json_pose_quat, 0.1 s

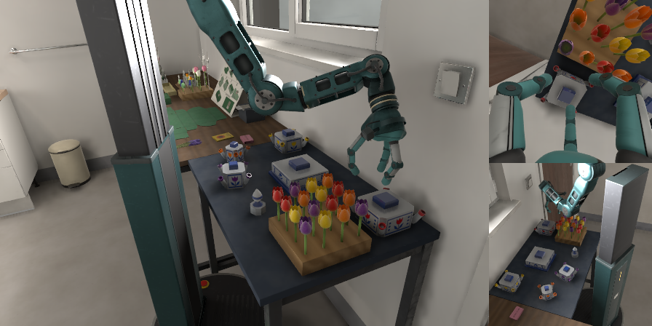R 499 -125 199, -9 -7 -99, -35 94 -3, 68, tips 0 -42 153, 37 21 153, -37 21 153. Base. Camera 242 -840 608, -8 88 -46, 100 6 -7
{"arm": {"position": [0.499, -0.125, 0.199], "rotation": [0.052, 0.176, -0.983, 0.024], "gripper": 0.068, "thumb": [0.000, -0.042, 0.153], "index": [0.037, 0.021, 0.153], "middle": [-0.037, 0.021, 0.153]}, "base": [0.000, 0.000, 0.000]}

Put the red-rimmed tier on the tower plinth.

{"arm": {"position": [0.520, -0.104, 0.183], "rotation": [0.039, 0.257, -0.965, 0.019], "gripper": 0.069, "thumb": [0.000, -0.043, 0.153], "index": [0.037, 0.022, 0.153], "middle": [-0.037, 0.022, 0.153]}}
